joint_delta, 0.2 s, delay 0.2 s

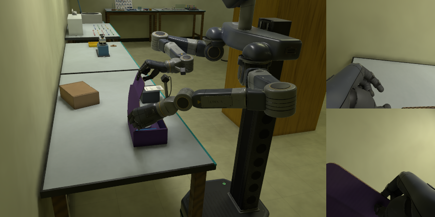R joints 21 95 -99 121 8 -98 102, 508 -28 270, 72 2 -69, 69 0 72, 0, tips 15 43 121, 17 54 124, 7 45 63, -10 42 57, -22 42 51. L joints 73 91 -99 102 89 -23 61, 555 215 188, 20 -72 -67, -96 -27 0, 14, tips 15 -26 125, 16 -67 125, 6 -44 75, -10 -40 66, -21 -39 59. Torso joints 535. Base. Camera 670 1187 677, -20 -89 -41, -98 21 2

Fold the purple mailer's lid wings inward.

R432431288479226364609500t504524488i506471483m500499500r499501499l500500500 L496498498495500500498499t500499499i500500500m500500500r500500500l500500500 T501 B500500500
